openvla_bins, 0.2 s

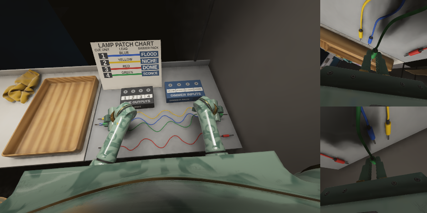R 336 44 676, 68 22 70, -2 -95 31, 12. L -291 92 646, -70 31 65, 13 94 -31, 13. Base. Head -4 59. Camera 676, 0 -51 -86

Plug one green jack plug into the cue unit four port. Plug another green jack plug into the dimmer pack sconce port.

118 108 113 166 121 144 0 136 107 112 168 128 114 0 128 128 128 128 128
